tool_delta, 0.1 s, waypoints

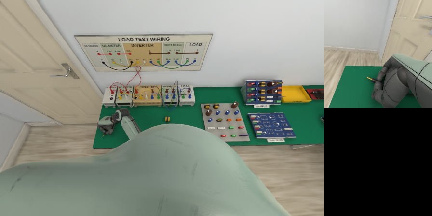R -400 885 283, -20 91 -35, -91 -4 41, 0, tips 23 44 128, 25 67 130, 8 52 83, -13 49 74. Base. Head 15 61. Camera 884, 0 88 48, 100 0 0

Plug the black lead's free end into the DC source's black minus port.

R500500501t501509496i502491495m500500496r500501497 B500500500 E501500
